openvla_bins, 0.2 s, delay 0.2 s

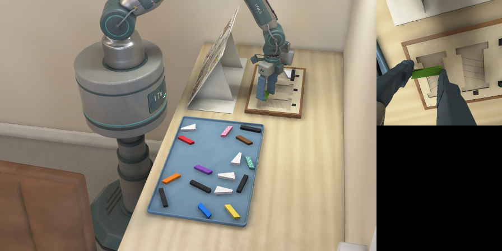R 324 -136 1974, 4 79 62, 68 -48 56, 54. Base. Camera 1992, -5 -78 -63

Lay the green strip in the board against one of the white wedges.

146 104 156 126 110 113 150 128 128 128
